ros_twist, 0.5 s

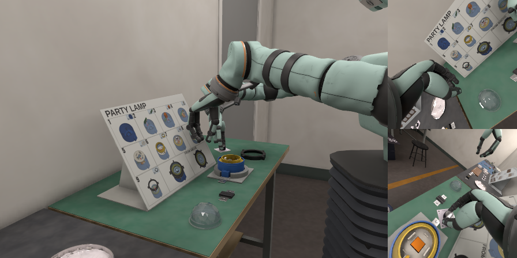R 541 -80 117, -24 7 -97, 26 96 0, 8, tips 13 25 104, 13 54 105, 5 38 53. L 595 187 217, 0 0 -100, -91 41 0, 7, tips 12 -29 104, 18 -49 105, 4 -49 106. Camera 582 876 401, 5 -97 -23, -100 -5 -1

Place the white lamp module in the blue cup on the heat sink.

right_twist: {linear: {x: -0.057, y: -0.088, z: -0.024}, angular: {x: 0.01, y: 0.00, z: 1.07}}
right_gripper: {position: 0.000}
right_thumb: {thumb_x: 0.000, thumb_y: 0.000, thumb_z: 0.000}
right_index: {index_x: 0.000, index_y: 0.000, index_z: 0.000}
right_middle: {middle_x: 0.000, middle_y: 0.000, middle_z: 0.000}
left_twist: {linear: {x: 0.000, y: 0.000, z: 0.000}, angular: {x: 0.00, y: 0.00, z: 0.00}}
left_gripper: {position: 0.007}
left_thumb: {thumb_x: 0.000, thumb_y: 0.000, thumb_z: 0.000}
left_index: {index_x: 0.000, index_y: 0.000, index_z: 0.000}
left_middle: {middle_x: 0.000, middle_y: 0.000, middle_z: 0.000}
